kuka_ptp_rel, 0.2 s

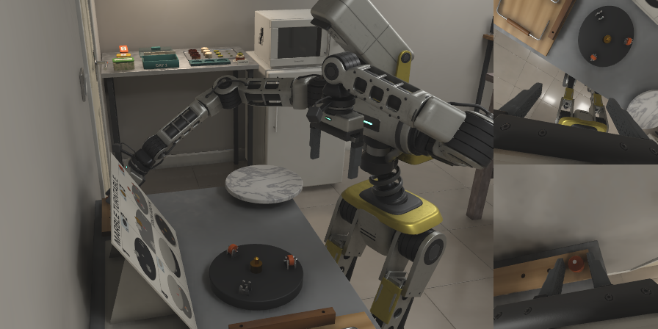R joints 86 56 -118 61 -115 23 -127, 623 -521 33, 67 -24 -71, -33 -94 0, 38. L joints 118 40 -82 114 -59 103 -100, 328 127 322, 0 0 -100, 0 -100 0, 110. Torso joints 435. Base. Camera 1051 854 788, -51 -75 -42, -83 56 0

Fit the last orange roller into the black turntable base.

R: PTP_REL {A1 0.02, A2 -0.01, A3 0.00, A4 -0.06, A5 0.11, A6 -0.03, A7 -0.11}
R: GRIP(0.0)
